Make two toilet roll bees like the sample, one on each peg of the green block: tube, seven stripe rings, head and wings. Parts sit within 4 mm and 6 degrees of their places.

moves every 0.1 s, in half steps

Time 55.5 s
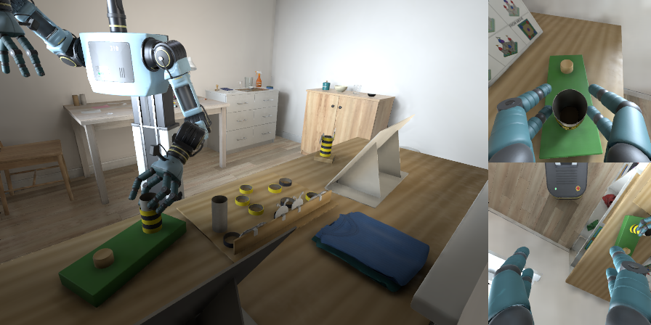C523 R348511426500600500595500469112t519434631i519566631m481566631r481434631e305458490 L437587391459562433414500552053t519535631i519466631m481466631r481534631e452564504

hold
Lm500499500
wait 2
L508476515t500502500i500498500m500498500r500502501
L521456532500498500500
L550452555500492500500
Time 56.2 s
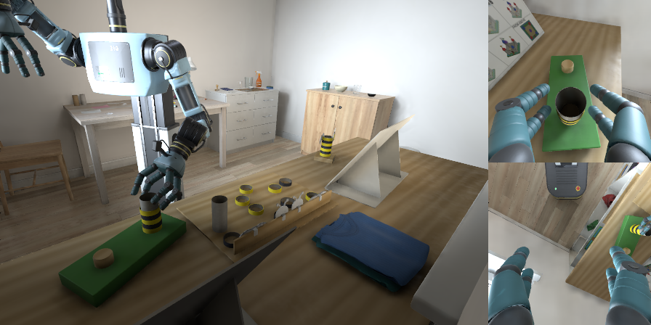C523 R348511426500600500595500469112t519434631i519566631m481566631r481434631e305458490 L440583394460562432414500551057t519537631i519464631m481463631r481537631e453564505

L573466573500488500500
L593490586500484500500
L602506591498480499500i500499500
L606516590498478499500
L606520590500478500500
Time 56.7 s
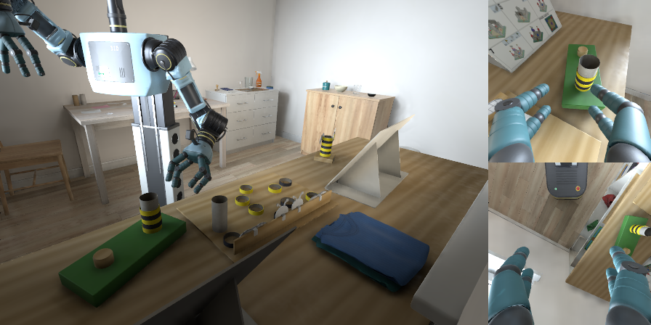C523 R348511426500600500595500469112t519434631i519566631m481566631r481434631e305458490 L459582411469561427408500539058t519537631i519463631m481463631r481538631e454562522

L606522590500478500500
L606522590500478500500
L608522590501478498500
L608522590501478498500
L608522590501478498500
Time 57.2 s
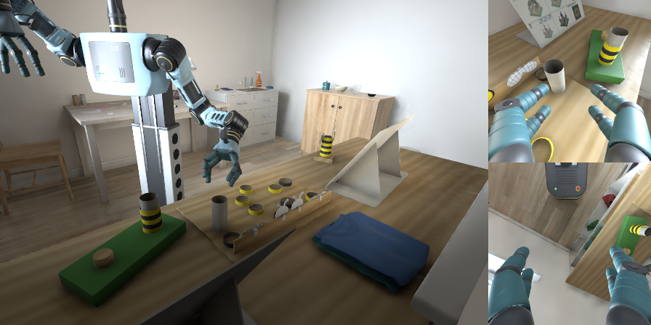C523 R348511426500600500595500469112t519434631i519566631m481566631r481434631e305458490 L482587430480561423403500525058t519537631i519463631m481463631r481538631e451558535

L606522590500478500500
L606522590500478500500
L606522590500478500500
L606522590501478498500
L607520588501478498500
